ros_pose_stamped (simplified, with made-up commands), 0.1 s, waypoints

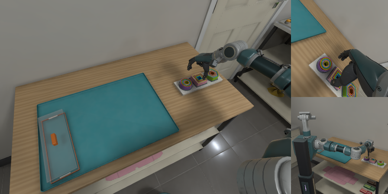R 380 -623 937, 1 -1 -100, 99 -17 1, 79, tips 15 0 124, 24 94 125, 6 94 126, -10 41 66, -22 39 59. Base. Camera 231 10 1493, 36 -47 -80, -77 -64 3
pose: {position: {x: 0.3798, y: -0.6234, z: 0.9367}, orientation: {x: 0.765, y: 0.644, z: -0.002, w: 0.007}}
gripper: {position: 0.0791}
thumb: {thumb_x: 0.0153, thumb_y: -0.0002, thumb_z: 0.1244}
index: {index_x: 0.0237, index_y: 0.0938, index_z: 0.1254}
middle: {middle_x: 0.0063, middle_y: 0.0940, middle_z: 0.1256}
ring: {ring_x: -0.0099, ring_y: 0.0406, ring_z: 0.0661}
little: {little_x: -0.0216, little_y: 0.0395, little_z: 0.0593}
base: {forward: 0.0000, left: 0.0000, turn_left: 0.000}

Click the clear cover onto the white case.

pose: {position: {x: 0.4022, y: -0.5698, z: 0.9370}, orientation: {x: 0.730, y: 0.683, z: 0.002, w: 0.005}}
thumb: {thumb_x: 0.0153, thumb_y: -0.0001, thumb_z: 0.1245}
index: {index_x: 0.0236, index_y: 0.0941, index_z: 0.1254}
middle: {middle_x: 0.0063, middle_y: 0.0942, middle_z: 0.1257}
ring: {ring_x: -0.0099, ring_y: 0.0406, ring_z: 0.0665}
little: {little_x: -0.0213, little_y: 0.0394, little_z: 0.0588}
base: {forward: 0.0000, left: 0.0001, turn_left: 0.000}
